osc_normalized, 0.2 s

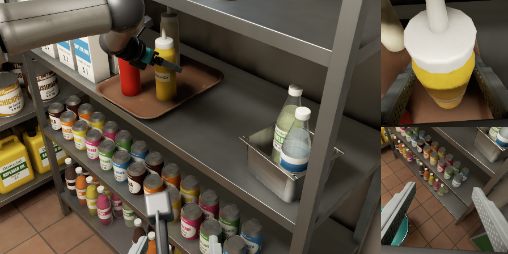R 399 -97 244, 2 82 -58, 100 0 3, 80. L 338 656 109, 54 59 -60, 74 -67 2, 73. Camera 421 -452 693, -1 81 -59, 100 1 0

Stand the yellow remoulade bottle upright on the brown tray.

[0.000, 0.000, 0.000, 0.000, 0.000, 0.000, -1.00, -0.007, -0.007, 0.005, 0.000, 0.000, 0.000, -0.82]
